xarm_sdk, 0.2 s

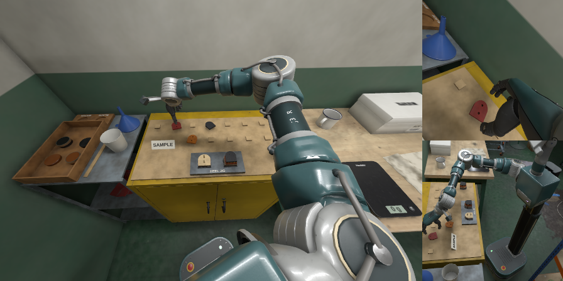R 682 -115 90, -1 0 -100, 99 -12 -1, 66, tips 15 6 125, 24 87 125, 6 88 125, -10 40 66, -22 39 59. Base. Head -27 51. Camera 123 -38 559, 56 -29 -78, -45 -89 0
arm.set_servo_cartesian([682.5, -114.7, 89.9, -179.5, 0.1, 82.8])
arm.set_gripper_position(586)
arm.move_thumb(14.7, 6.2, 124.6)
arm.move_index(23.7, 87.1, 125.4)
arm.move_middle(6.4, 87.6, 125.1)
arm.move_ring(-10.0, 40.4, 65.6)
arm.move_little(-21.6, 39.4, 59.3)
base.move(0.0, 0.0, 0.0)
head.move(-27.0, 50.8)

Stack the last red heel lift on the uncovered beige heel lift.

arm.set_servo_cartesian([686.9, -114.5, 78.9, -179.9, 0.0, 81.5])
arm.set_gripper_position(589)
arm.move_thumb(14.8, 5.9, 124.6)
arm.move_index(23.7, 87.3, 125.4)
arm.move_middle(6.4, 87.8, 125.1)
arm.move_ring(-10.1, 40.4, 65.8)
arm.move_little(-21.3, 39.3, 58.5)
